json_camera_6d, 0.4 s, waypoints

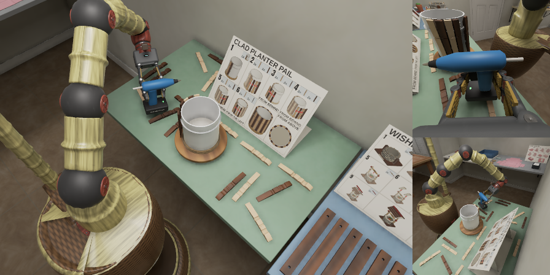R -205 -171 1169, 24 97 -5, -94 22 -26, 53. Base. Camera 1001, 0 -55 -83
{"arm": {"position": [-0.205, -0.171, 1.169], "rotation": [0.242, -0.112, -0.964, -0.940, 0.219, -0.262], "gripper": 0.053}, "base": [0.000, 0.000, 0.000]}

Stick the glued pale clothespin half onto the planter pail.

{"arm": {"position": [-0.175, -0.257, 1.238], "rotation": [0.354, -0.195, -0.915, -0.724, 0.561, -0.400], "gripper": 0.053}, "base": [0.000, 0.000, 0.001]}
